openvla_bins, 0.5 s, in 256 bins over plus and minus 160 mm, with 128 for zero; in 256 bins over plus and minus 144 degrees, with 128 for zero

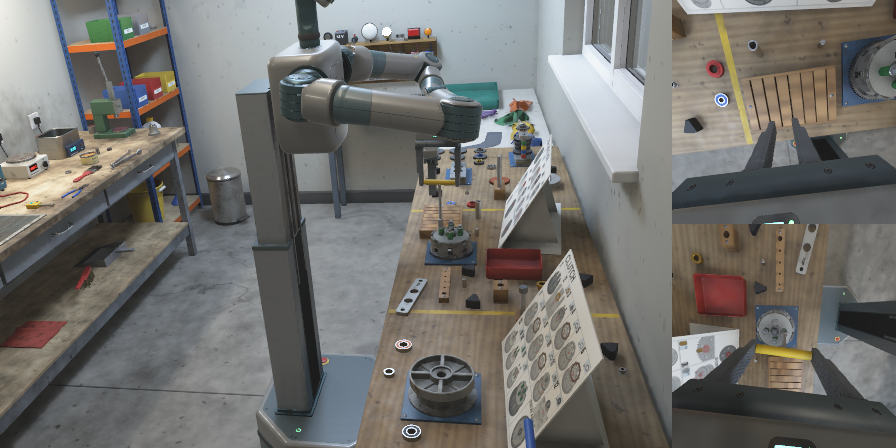R 319 -130 1993, 10 91 39, -94 -4 33, 99. L 339 -120 2264, 10 91 40, -19 41 -89, 29. Base. Camera 953, -10 -91 -40

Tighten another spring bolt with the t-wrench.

129 128 128 128 131 129 176 128 128 128 128 128 128 59 128 128 128
